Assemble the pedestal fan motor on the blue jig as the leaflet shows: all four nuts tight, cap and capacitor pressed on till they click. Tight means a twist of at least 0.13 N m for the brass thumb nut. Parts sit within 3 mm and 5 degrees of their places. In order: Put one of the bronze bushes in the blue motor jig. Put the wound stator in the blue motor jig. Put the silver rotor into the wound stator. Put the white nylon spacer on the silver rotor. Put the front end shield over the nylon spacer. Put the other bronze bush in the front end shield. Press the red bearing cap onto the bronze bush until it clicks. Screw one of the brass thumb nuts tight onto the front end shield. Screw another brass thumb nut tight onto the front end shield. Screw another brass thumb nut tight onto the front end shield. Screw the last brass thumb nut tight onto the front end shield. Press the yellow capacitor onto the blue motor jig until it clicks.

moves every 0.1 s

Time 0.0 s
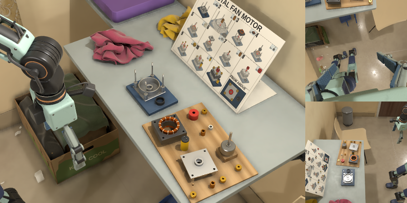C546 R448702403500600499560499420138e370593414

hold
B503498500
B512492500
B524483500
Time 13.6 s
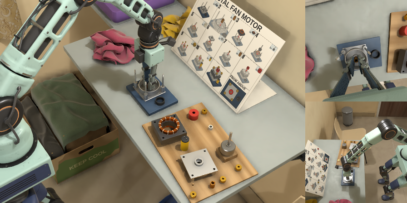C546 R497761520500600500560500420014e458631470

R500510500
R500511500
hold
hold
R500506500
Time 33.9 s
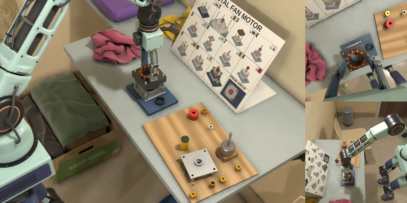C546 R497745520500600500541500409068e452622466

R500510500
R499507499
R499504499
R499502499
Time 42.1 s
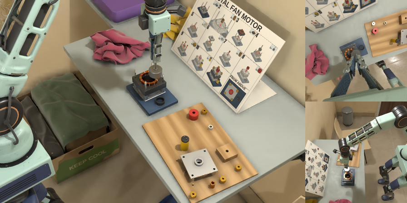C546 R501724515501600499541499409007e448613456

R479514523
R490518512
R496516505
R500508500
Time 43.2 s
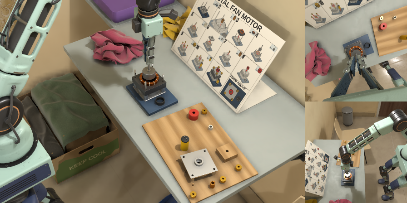C546 R497731520501600500541499409007e448616461

R500505501
R500510500
R500513500
R500512500
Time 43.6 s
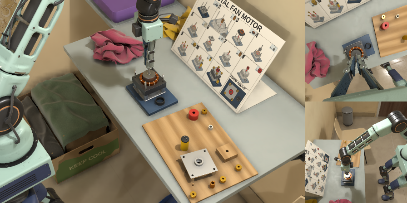C546 R497736520501600500541500409007e449618463

R500510500
R500509499
R500509500
R500508500
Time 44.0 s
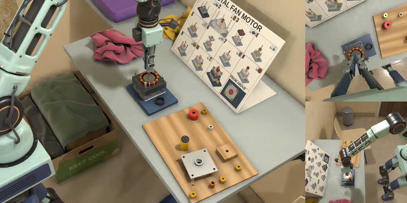C546 R497741520501600500541500409007e451620464

R500506500
R500503500
hold
hold
R500501500500500500517
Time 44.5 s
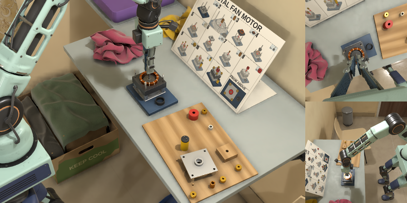C546 R497742520501600500541500409007e451621465

hold
hold
hold
hold
hold
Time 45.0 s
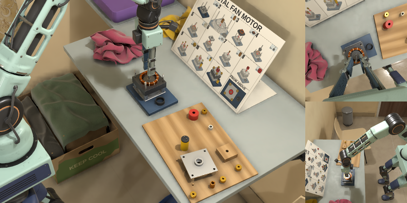C546 R497742520501600500541500409025e451621465

R500493500
R501484499
R506476494
R513475488
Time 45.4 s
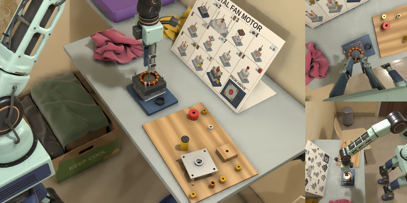C546 R498736519501600500541499409025e450618462

R524486480
R533502472500500500503
R538515468
R540519466
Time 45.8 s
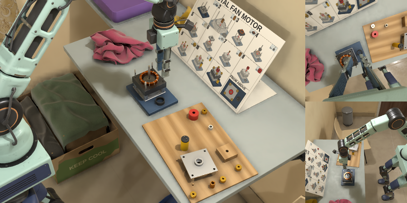C546 R511735508501600500541500409028e456619457

R540520466
R539520467500500500500
R539520466
R539520466500500500503
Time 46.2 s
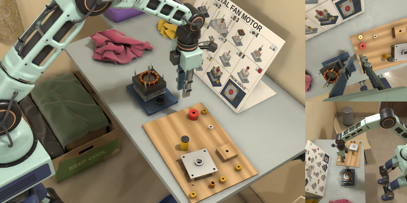C546 R528744493500600500541500409028e467626453

R539520466
R539521467
R535520471
R529519476
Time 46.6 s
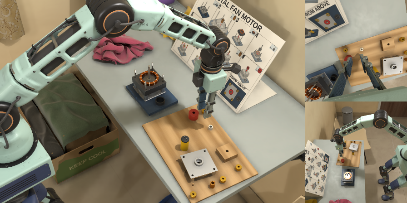C546 R545753479499600500541500409031e478637447

R517518485
R507516494
R501509500
hold
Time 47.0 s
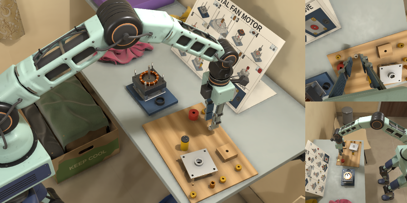C546 R550760476500600500541500409031e482643446

R500500500
hold
hold
hold
R500506500
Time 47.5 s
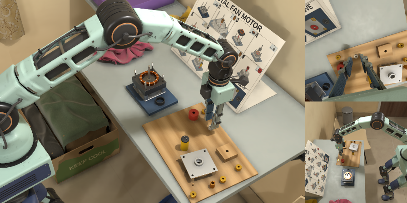C546 R550760476500600500541500409031e482643446

R500512500
R500515500
R500513500500500499491
R500508500
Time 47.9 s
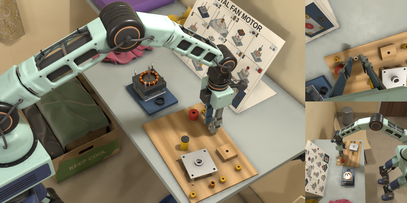C546 R550765476500600500541500409030e483646446

hold
hold
R500500500500500500479
hold
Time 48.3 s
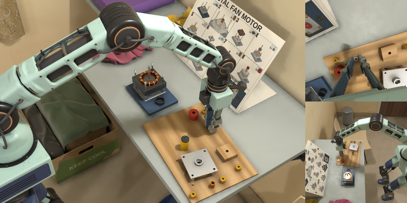C546 R550766476501600500541500409016e483646446

hold
hold
hold
hold
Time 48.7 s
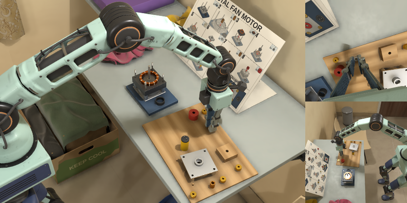C546 R550766476501600500541500409014e483646447

R500493500
R498485502
R488479510
R477476519
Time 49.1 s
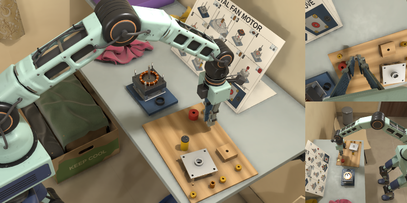C546 R546759478501600500541500409014e481642447

R468475527
R464476531e478475509
R463477532e478477509
R462476533
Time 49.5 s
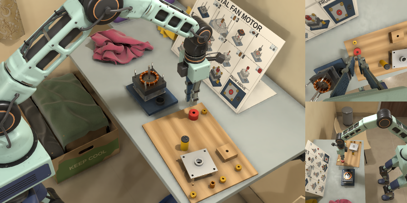C546 R531749491502600500541499409014e471630451

R461477533
R461477533
R462476532
R462477532
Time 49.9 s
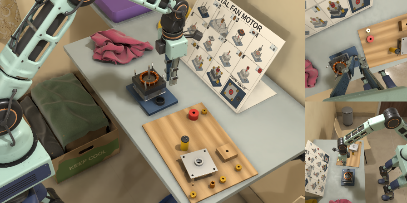C546 R514738505501600500541499409014e459621456

R462477532
R463478531
R470484525
R477491520
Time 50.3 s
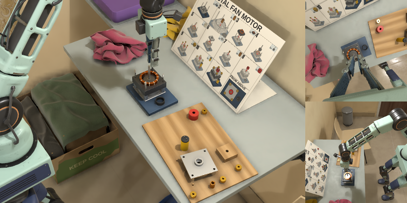C546 R499730518501600500541499409014e450616459

R488502511
R495509505
R499509501
hold
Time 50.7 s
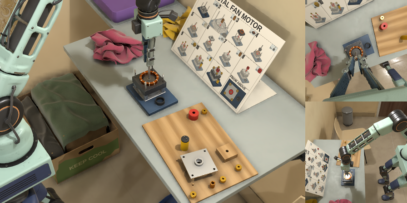C546 R496733520501600500541499409014e449617461

hold
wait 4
R500501500
R501503500
R501506500
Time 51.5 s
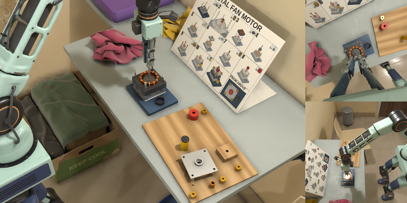C546 R497733520501600500541500409014e449617462

R500507500
R500507500
R500505500
R500503500
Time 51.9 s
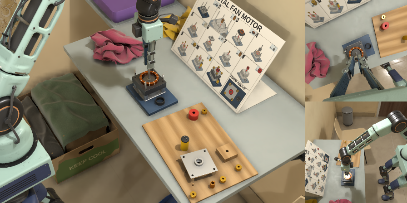C546 R497736520501600500541500409014e450618462

hold
hold
hold
R500503500
R500506500
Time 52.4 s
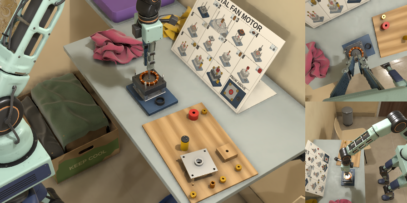C546 R497737520501600500541500409014e450618463

R500513500
R500518500
R500519500
R500519500
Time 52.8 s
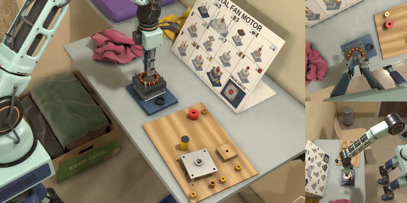C546 R497744520501600500541500409014e452621465

R500515500
R500511500
R500508500
R500506500
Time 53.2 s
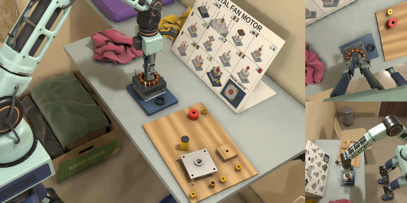C546 R497749520501600500541500409014e453624466

R500504500
hold
hold
R500501500499500500510
R500501500499500500507
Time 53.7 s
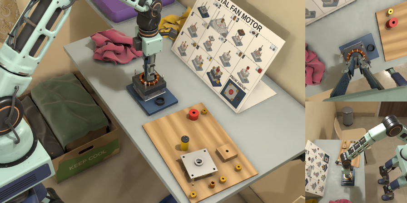C546 R497750520501600500541499409016e453624467

hold
hold
hold
hold
R500493500
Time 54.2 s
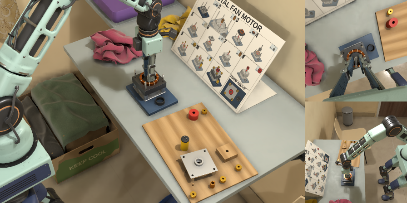C546 R497750520501600499541499409021e453624467

R500485500
R500472499
R501463497
R506463487
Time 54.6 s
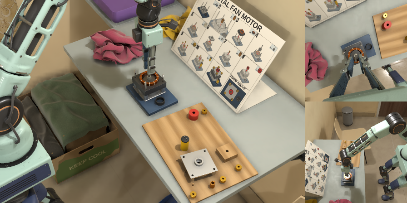C546 R497739519501600499541499409021e450619463

R511470476500500501504
R516486465
R520500458500500500506
R522508455
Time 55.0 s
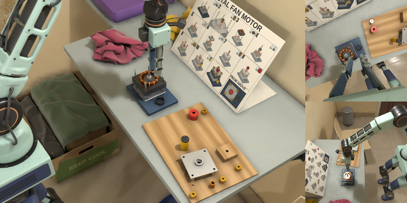C546 R504731505501600500541499409029e450613454

R522511453
R521512454
R522512453500500500506
R522512453
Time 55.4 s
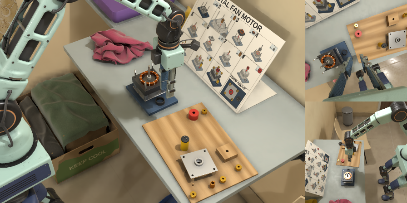C546 R513736485501600500541500409034e455613446

R522512453500500500503
R521512454
R522512454499500500503
R521512454
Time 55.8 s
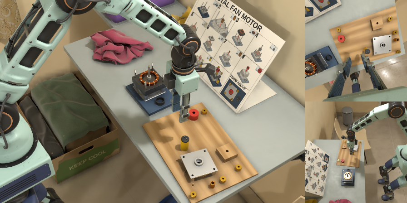C546 R523742465500600500541500409040e462615438

R521512454500500500503
R522512454
R521513455
R518513462
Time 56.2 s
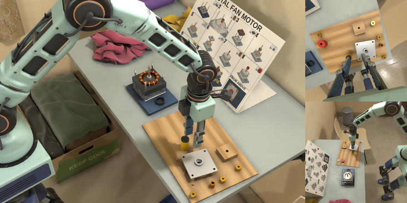C546 R533747445500600500541500409043e469619429

R514513470
R508514482
R503513493500500499503
R500508499
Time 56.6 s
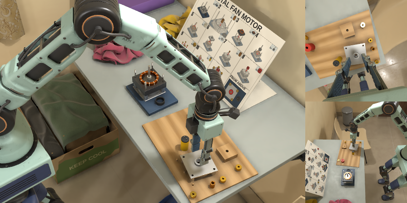C546 R537753436500600500541500409045e473623425

hold
R500500500
hold
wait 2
R500503501
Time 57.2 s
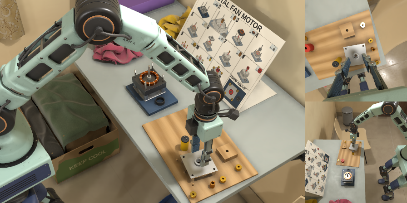C546 R537754436501600500541500409046e474623425

R500507501499500500500
R501512501
R501515500
R500512499
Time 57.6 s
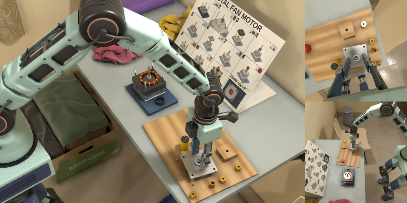C546 R537758437500600499541499409046e476626426

R500508500500500500488
R500505500
hold
hold
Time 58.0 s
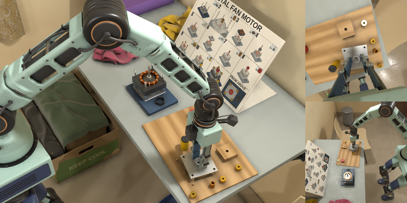C546 R537761437500600499541499409034e477627427

R500500500500500500466
hold
R500500500
hold
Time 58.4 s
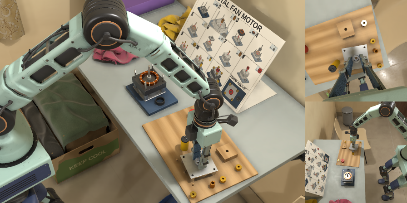C546 R537761436500600499541499409027e477627427

hold
hold
R500493500
R500485501
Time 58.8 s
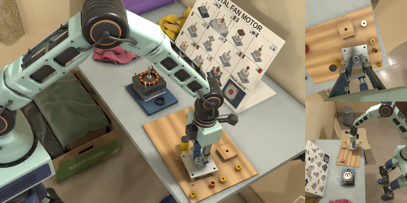C546 R537759437500600499541499409027e476627426

R498473505500499500500
R495464510
R490461520500498500500
R485466530500496501500
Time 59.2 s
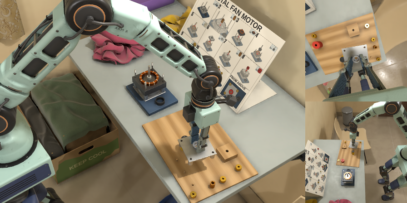C546 R534744443501600500544499410027e469619428

R482475539500496501500
R480483543500496501500
R479488545500496500500
R478489546500496500500
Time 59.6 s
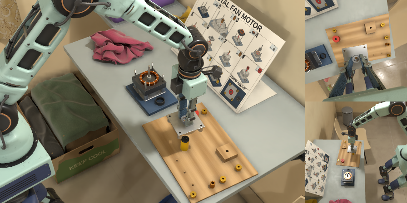C546 R525737462501600499549499413027e461613435

R478489546500496500500
R478489546501496500500
R479489545501496500500
R479489546500496501500
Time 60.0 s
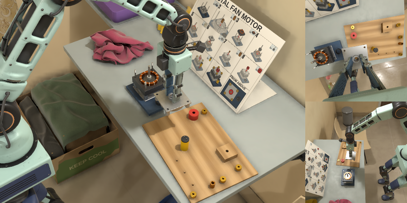C546 R515732482501600500554499416027e455611442

R478489546500496501500
R478489546501496500500
R478488546501496500500
R479489546500497500500
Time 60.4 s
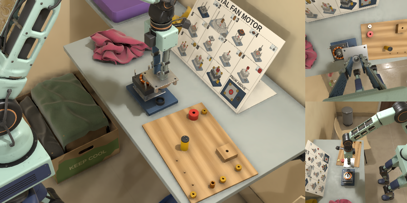C546 R505727502500600500559500419027e451611449

R480491544500497500500
R480493542
R484504532501499500500
R490516522
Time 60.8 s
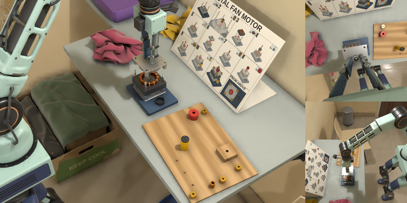C546 R497727518501600500561499421027e449614457

R496519511
R498514504
R499507500
hold
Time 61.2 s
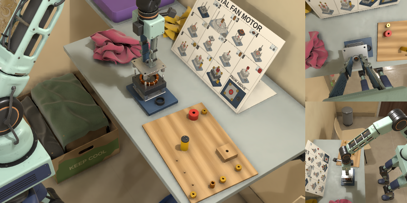C546 R496732520500600500561500421027e450617460

hold
hold
R500500500
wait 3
R501502501
R501505501
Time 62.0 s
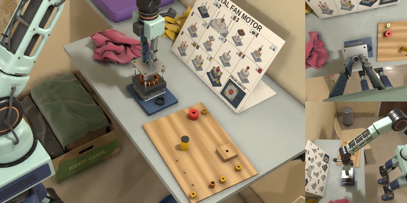C546 R497733520500600500561500421027e450617460

R501508500
R500510500
R500510500
R500508500
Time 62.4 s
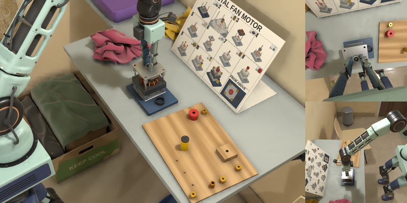C546 R497738520500600500561500421027e452619462

hold
hold
hold
hold
R500502500
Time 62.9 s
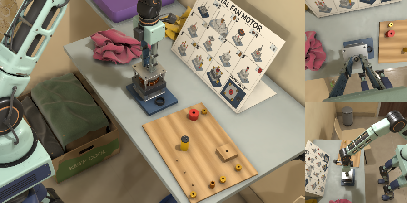C546 R497738520500600500561500421027e452619462

R500505500
R500509500
R500512500
R500512500
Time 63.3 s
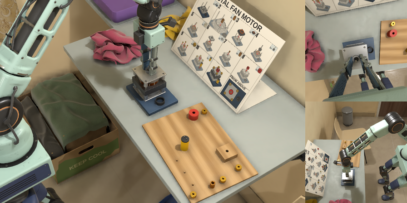C546 R497743520500600500561500421027e453621463

R500510500
R500507500
R500505500e504503499
R500503500
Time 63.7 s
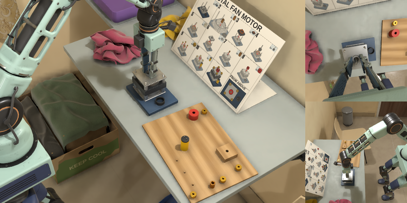C546 R497745520501600500561500421027e454622464

hold
hold
R499501500500501500513
hold
hold
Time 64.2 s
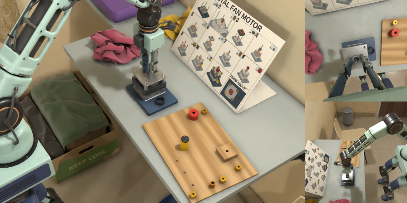C546 R497745520501600500561500420036e454623464

hold
hold
hold
R500494500
R501485499
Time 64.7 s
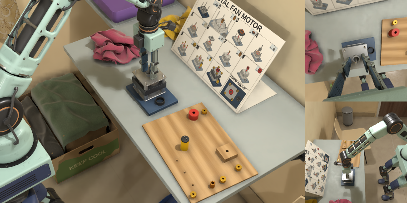C546 R497745520501600500560500420040e454622463

R503473495
R506466488
R512472475
R517484463
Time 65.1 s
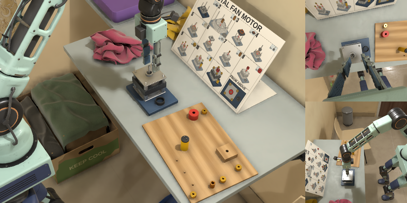C546 R500733514501600500561500420040e451616457

R521498456
R522507454500500500497
R523511453
R523511453
